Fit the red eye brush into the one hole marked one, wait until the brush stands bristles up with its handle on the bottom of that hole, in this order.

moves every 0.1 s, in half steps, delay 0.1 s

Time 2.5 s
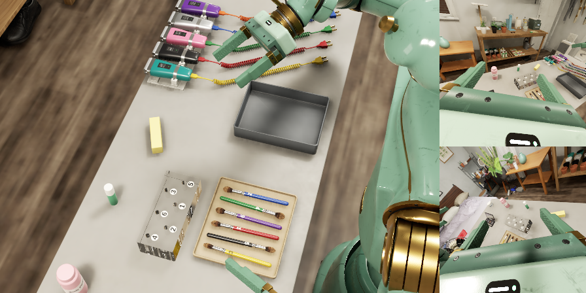C556 R498707435420537453464533587110e577726510 L488701325432522570573512567110e559752281

hold
R501506492502502494500
R501516477504504484500
R499528459508506475500
R499540446509508467489
R502548441509508465500
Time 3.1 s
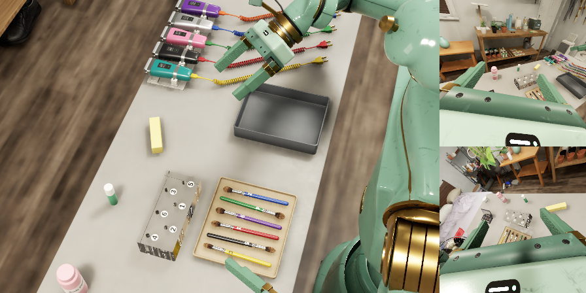C556 R498712429424549457472534590099e569724508 L488701325432522570573512567110e559752281

R502550441510508463487
R503552443510508463500
R503554443510508463487
R504556446509508465500
R503556448511508466487
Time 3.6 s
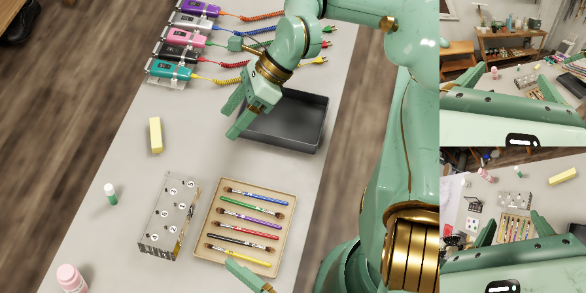C556 R498726413442575468490533594073e549717496 L488701325432522570573512567110e559752281

R505556448509508465500e451486438 L502498501
R505556448509506465486e457492438
R506558451509506465500e462494438
R505560453509508465487e466496438
R507560455509508465500e473500438
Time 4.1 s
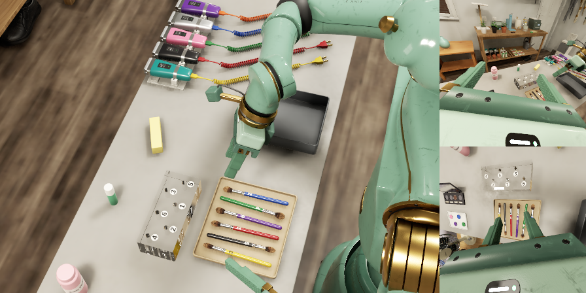C556 R499743399470593480508523597033e534713476 L488701325432522570573512567110e559752281

R507560455509508465497
R508562458509508465500
R508564462509508465500
R508562469509508465500
R509556476509508465500
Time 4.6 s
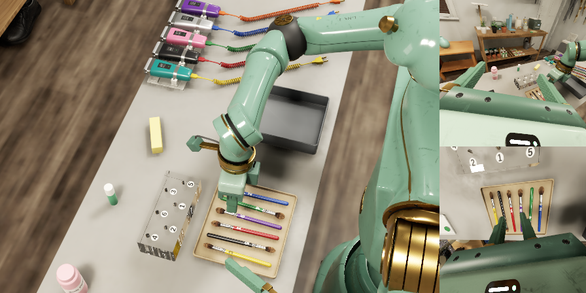C556 R500759389498599489519511598030e530715462 L488701325432522570573512567110e559752281

R509544482507508471500
R508532490505506476500
R505518498504504484500
R504508501
R502502501
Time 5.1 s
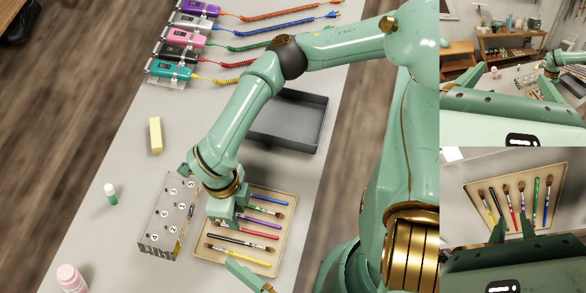C556 R502768386520598495526500597030e529716451 L488701325432522570573512567110e559752281

hold
hold
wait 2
R501510498498502499490
R502522494
R502530494
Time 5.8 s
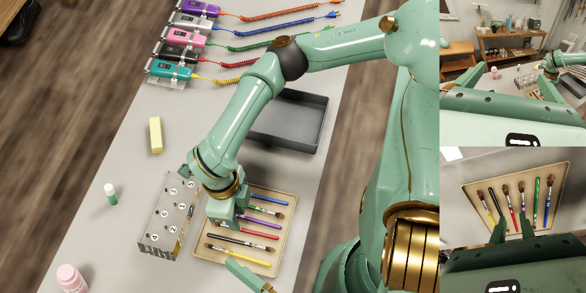C556 R502770386520598494527501596020e529717451 L488701325432522570573512567110e559752281

R503530497501500498500
R502528501
R502524501
R500516500
R500510500
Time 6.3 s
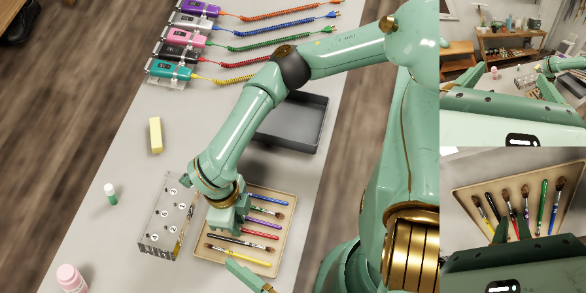C556 R503777385521598494527500596020e531722449 L488701325432522570573512567110e559752281

hold
hold
R500498500499500502487
hold
hold
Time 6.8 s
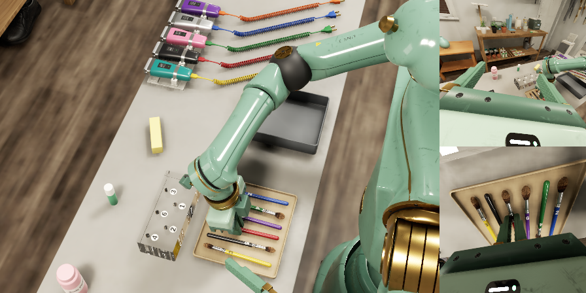C556 R502778385520598494527501596008e531723449 L488701325432522570573512567110e559752281

hold
hold
R502500501
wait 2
R500500500
R500498500
R500488500
R499478502501500503500
R495470502503498510500
R491468501505494519500
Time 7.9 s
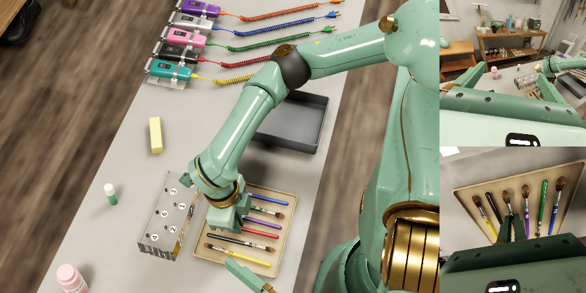C556 R502776385520598494527500596008e531721449 L488701325432522570573512567110e559752281

R487466501508490529500
R483466504508488535500
R481466504507488537500e497488514
R479468505507488537500
R477468504508490535500
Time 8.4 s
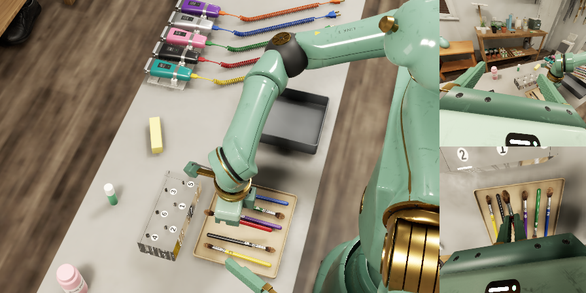C556 R499767386494600500518501598008e529716453 L488701325432522570573512567110e559752281

R477466504509490538500
R475466503509488538500
R474468505509488538500
R472468506510488536500
R470468506509488538500
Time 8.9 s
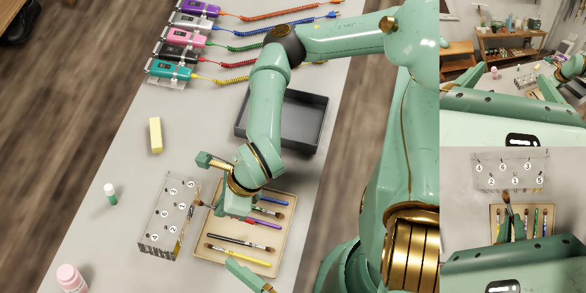C556 R492759387460592505508498600008e528713455 L488701325432522570573512567110e559752281

R471468504507488537500
R471470504507488537500
R468470505507488537500
R466472504509490538500
R466472504509490538500
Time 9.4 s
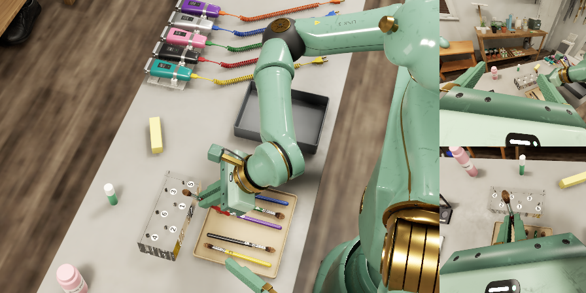C556 R484750388431573505499492600008e528711457 L488701325432522570573512567110e559752281

R466474504509488538500
R466476504507488537500
R466478504507488537500
R469482503507488537500
R473486504508488535500
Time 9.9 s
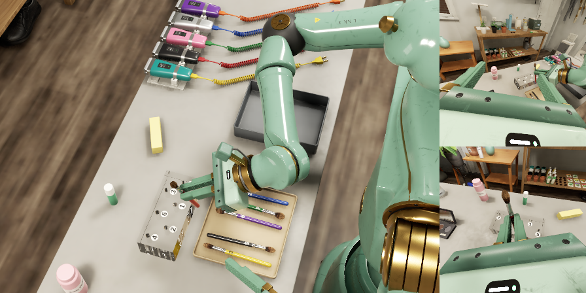C556 R474744389411545502493483598008e528709460 L488701325432522570573512567110e559752281

R480490503507490531500
R487494501506494524500
R494496500503496514500
hold
R499498502
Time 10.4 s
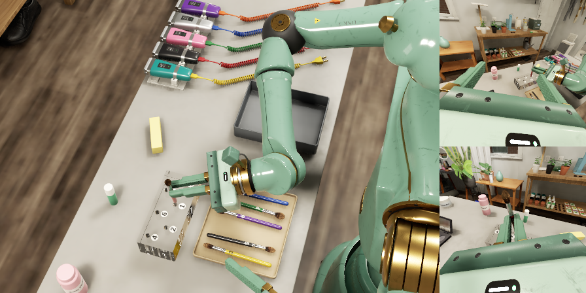C556 R469742389403523496491476597008e528709460 L488701325432522570573512567110e559752281

hold
hold
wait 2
R502498507491500501500
R501498515481500499500
R501502520473500498500
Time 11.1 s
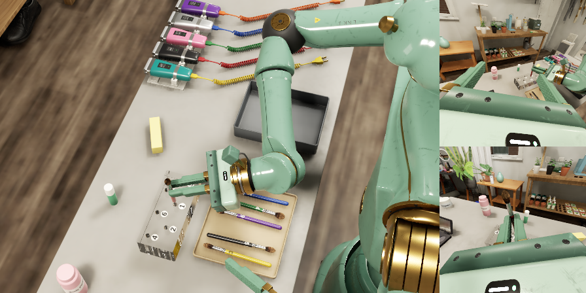C556 R469742390403522495491480598008e529709463 L488701325432522570573512567110e559752281

R498504521473500498500
R500506517477500499500
R502506511483500500500
R502508507
R499510502
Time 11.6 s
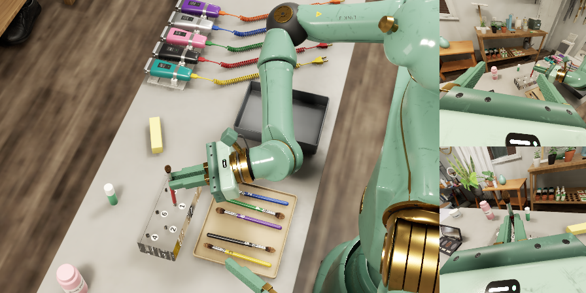C556 R469743394403522491491499600008e531711469 L488701325432522570573512567110e559752281

R500512500500500500500
R503512499
R502516501
R500520500
R500524500
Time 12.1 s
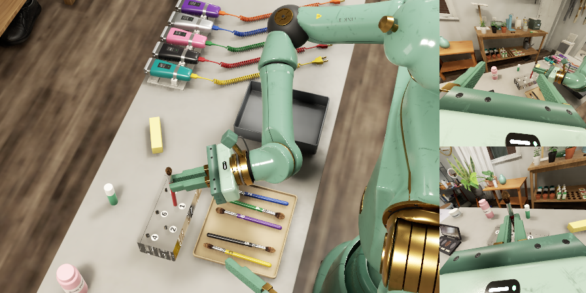C556 R469746395403522491491500600008e531713469 L488701325432522570573512567110e559752281

R503528499
R503530499
R502528501e500508494
R500520500
R500516500
